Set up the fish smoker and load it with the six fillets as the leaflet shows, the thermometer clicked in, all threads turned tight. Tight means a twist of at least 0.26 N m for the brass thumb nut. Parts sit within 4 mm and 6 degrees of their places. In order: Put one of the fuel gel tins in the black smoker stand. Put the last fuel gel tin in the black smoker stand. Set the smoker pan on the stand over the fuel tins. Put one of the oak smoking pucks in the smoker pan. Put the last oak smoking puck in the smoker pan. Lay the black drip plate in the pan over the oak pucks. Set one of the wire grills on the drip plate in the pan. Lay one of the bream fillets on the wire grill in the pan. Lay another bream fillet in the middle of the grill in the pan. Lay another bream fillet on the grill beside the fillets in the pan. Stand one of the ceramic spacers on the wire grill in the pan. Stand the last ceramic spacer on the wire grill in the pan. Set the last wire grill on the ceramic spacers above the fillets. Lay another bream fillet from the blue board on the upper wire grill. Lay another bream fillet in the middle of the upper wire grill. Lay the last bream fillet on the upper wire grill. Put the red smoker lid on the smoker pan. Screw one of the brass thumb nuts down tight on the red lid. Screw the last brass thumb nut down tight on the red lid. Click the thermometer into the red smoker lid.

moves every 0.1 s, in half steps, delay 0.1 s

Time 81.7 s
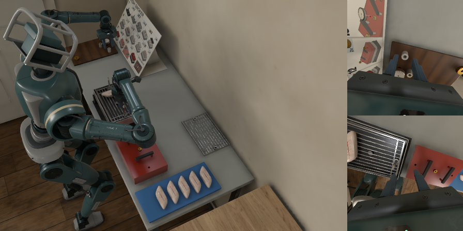C551 R458832522501600500585499447046e482788453 L415869679500600500411500454036e347799650

R545526408499468498500
R544526407499468498500
R544528407498470501500
R543528409498470501500
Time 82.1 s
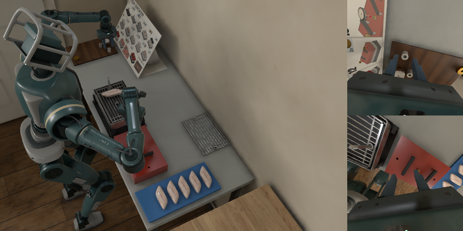C551 R467838502501600501595499468046e471793427 L415869679500600500411500454036e347799650

R545526408499468498500
R544526407499468498500
R544526407500468500500
R545526408498468501500
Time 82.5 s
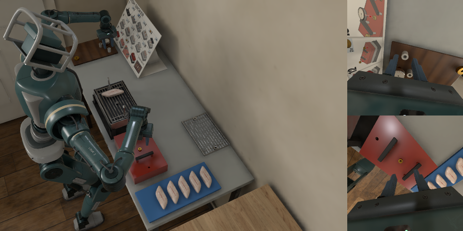C551 R477844481500600500600500491046e454793410 L415869679500600500411500454036e347799650

R545528408497468499500
R544528407499468498500
R542528407500468500500
R543530409498468501500e468500484
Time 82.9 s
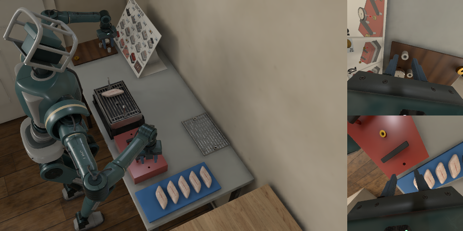C551 R487850461500600500599500514046e441791402 L415869679500600500411500454036e347799650

R544534411497470499500e479502489 L500500500
R541540416499472498500e484502491
R533552428500474500500
R526560443500480500500
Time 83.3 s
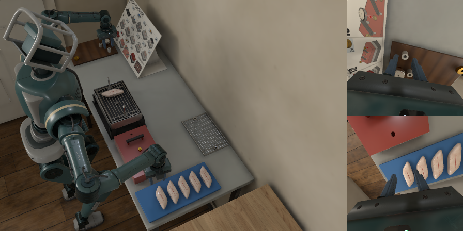C551 R496858441500600500593500536046e436791399 L415869679500600500411500454036e347799650

R515554467500488500500
R507540489
R502522499
hold
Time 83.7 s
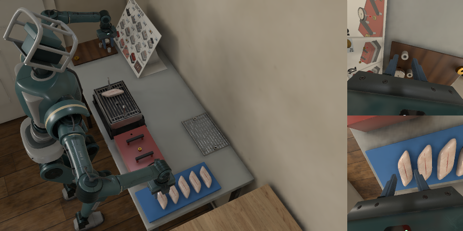C551 R500870433499600501589500545046e437791400 L415869679500600500411500454036e347799650

hold
hold
hold
R500512500
R500526500
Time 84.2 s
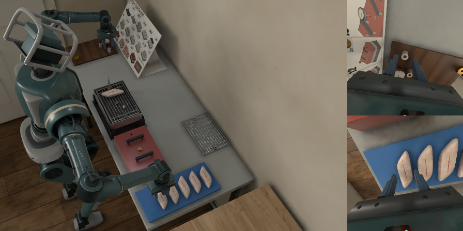C551 R500870433500600500589500545046e438791400 L415869679500600500411500454036e347799650

R500530500
R500524500499498498500
R498514501
R498504501500500500500
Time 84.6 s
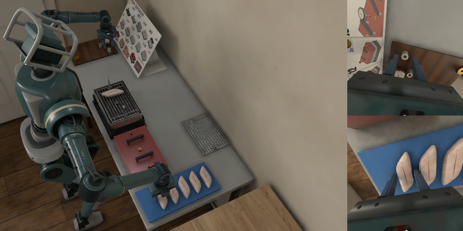C551 R500876433500600500589500546046e439792401 L415869679500600500411500454036e347799650

R500500500
R502500499500500500497
R500500500500500500496
hold
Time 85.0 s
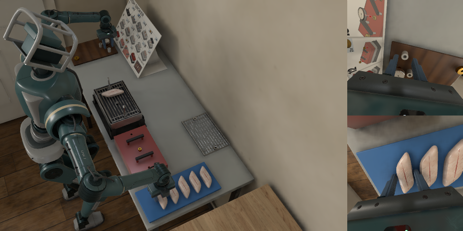C551 R500877433500600500589500546044e439792401 L415869679500600500411500454036e347799650

R500500500500500500497
hold
R500500500500500500497
hold
hold
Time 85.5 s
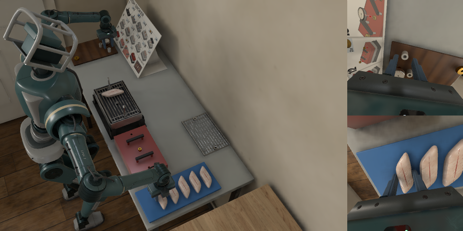C551 R500877433500600500589500546038e439792401 L415869679500600500411500454036e347799650

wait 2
R499474503
R497448510500504500500
R488430530500512500500
R475424552500518500500
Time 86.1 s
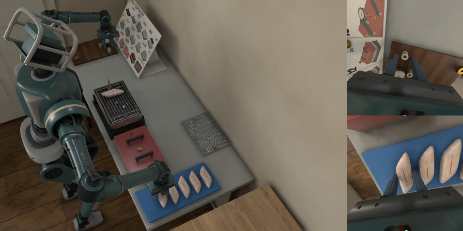C551 R499871434500600500590500545038e438791400 L415869679500600500411500454036e347799650

R466430570500526500500
R463442582500530500500
R461454589500532500500
R458462593501534502500
